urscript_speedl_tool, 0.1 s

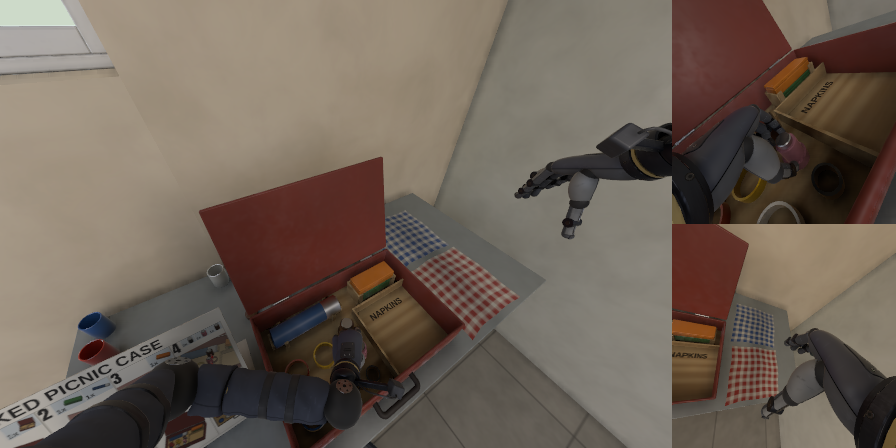R 394 264 334, 0 100 0, -5 0 100, 96, tips 15 -12 123, 21 106 124, 4 106 125, -13 107 122, -28 104 102. L 63 681 238, 20 95 25, 2 25 -97, 30, tips 15 -16 124, 14 -78 125, 7 -43 71, -10 -41 61, -22 -40 57. Base. Head -3 42. Camera 733, 0 67 75, 100 0 0

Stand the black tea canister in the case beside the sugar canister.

speedl(in_tool([0.000, 0.000, 0.000, 0.00, 0.00, 0.00]), a=5) # right
rq_move(0) # right
set_thumb([0.000, 0.000, 0.000]) # right
set_index([0.000, 0.000, 0.000]) # right
set_middle([0.000, 0.000, 0.000]) # right
set_ring([0.000, 0.000, 0.000]) # right
set_little([0.000, 0.000, 0.000]) # right
speedl(in_tool([0.037, -0.037, -0.183, -0.02, -0.06, 0.10]), a=5) # left
rq_move(176) # left
set_thumb([0.000, 0.000, 0.000]) # left
set_index([0.000, 0.000, 0.000]) # left
set_middle([-0.010, 0.005, 0.011]) # left
set_ring([0.000, 0.000, 0.000]) # left
set_little([0.000, 0.000, 0.000]) # left
set_base([0.000, 0.000, 0.00])
set_head([0.00, 0.00])
